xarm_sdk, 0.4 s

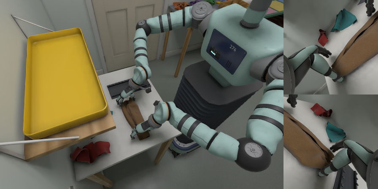R 550 -101 28, 1 2 -100, 100 3 1, 75, tips 12 -5 105, 18 83 106, 3 83 105. L 550 101 35, 1 -2 -100, -100 3 -1, 75, tips 12 5 105, 18 -83 106, 3 -83 105. Base. Camera 673 336 709, -26 -53 -80, -91 40 3
right.set_servo_cartesian([549.8, -100.5, 28.2, 179.3, -1.0, 92.0])
right.set_gripper_position(794)
right.move_thumb(12.4, -4.8, 104.6)
right.move_index(17.9, 83.2, 105.7)
right.move_middle(3.4, 82.8, 105.2)
left.set_servo_cartesian([549.9, 101.4, 34.7, -179.3, -0.9, -91.6])
left.set_gripper_position(795)
left.move_thumb(12.4, 4.9, 104.8)
left.move_index(18.1, -83.0, 105.5)
left.move_middle(2.9, -83.0, 105.2)
base.move(0.0, 0.0, 0.0)

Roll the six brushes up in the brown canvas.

right.set_servo_cartesian([546.0, -93.8, 54.4, 178.4, -2.7, 95.3])
right.set_gripper_position(791)
right.move_thumb(12.5, -4.8, 104.6)
right.move_index(17.8, 83.1, 105.7)
right.move_middle(3.4, 83.0, 105.2)
left.set_servo_cartesian([546.6, 99.2, 55.9, -178.3, -2.5, -94.7])
left.set_gripper_position(793)
left.move_thumb(12.5, 4.9, 104.8)
left.move_index(18.0, -83.2, 105.5)
left.move_middle(3.0, -83.2, 105.2)
